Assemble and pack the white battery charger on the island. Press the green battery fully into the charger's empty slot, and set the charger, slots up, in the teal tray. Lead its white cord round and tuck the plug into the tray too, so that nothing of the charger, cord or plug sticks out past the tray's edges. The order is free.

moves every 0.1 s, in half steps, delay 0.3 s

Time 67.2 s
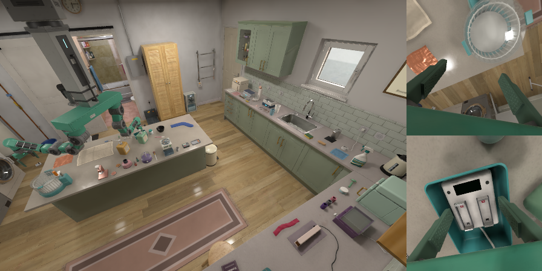C539 R257855699500600500558500419089e260777605 L070776495500600500475500403104e162733495

R439452496498534501500
R415464494497546500460
R397474492499556498460
R390480493500560500461
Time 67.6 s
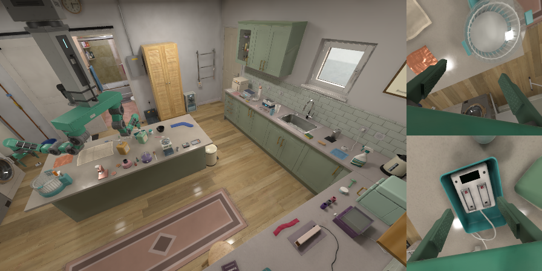C539 R253841698500600500551500414082e260775604 L070776495500600500475500403104e162733495

R390484493501562502500
R390490493501562502500
R388496491498564501500
R388504494498562501500
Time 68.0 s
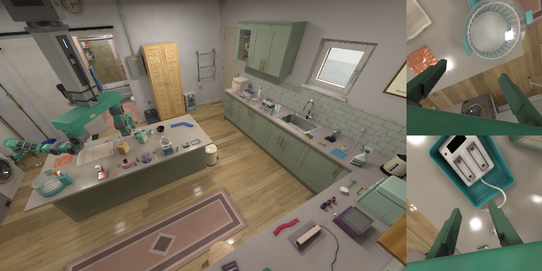C539 R233836696501600500516500401046e261775606 L070776495500600500475500403104e162733495

R391512494498562501500
R392520493501560502500
R391528492501562502500
R394532492501560502500
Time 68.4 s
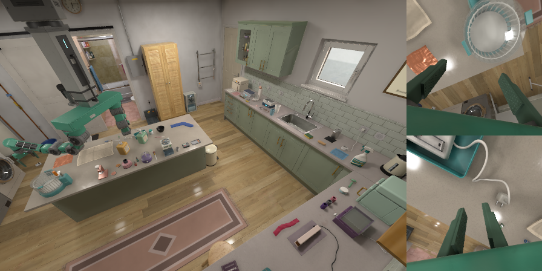C539 R211836694501600500474500403030e258776612 L070776495500600500475500403104e162733495

R392538493500560500500
R395538494500558500500
R404536495501554502500
R422530496501546502500
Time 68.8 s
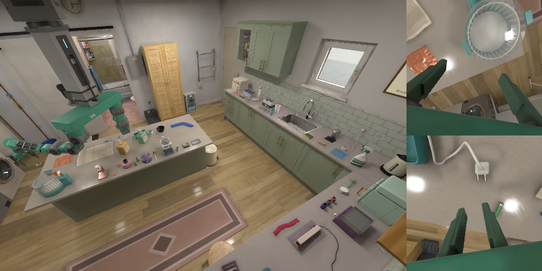C539 R190841692501600500438500422030e252777619 L070776495500600500475500403104e162733495

R446522495500534503500
R469512498500520503500
hold
hold
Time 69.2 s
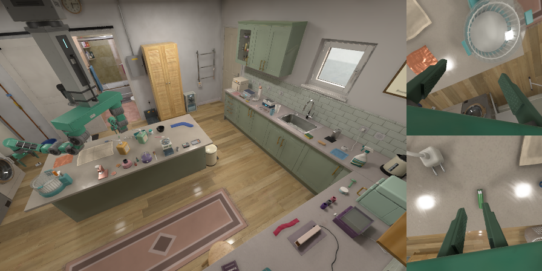C539 R172848690501600500415501448030e242776626 L070776495500600500475500403104e162733495

R500500500
hold
R500502500
R500510500
R500524500
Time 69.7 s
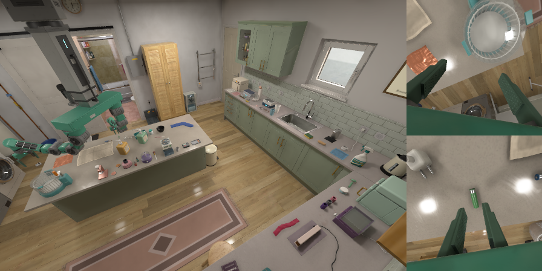C539 R169849690500600500412500453030e240776627 L070776495500600500475500403104e162733495

R500544500500502500500
R500558500
R500558500
R500548500
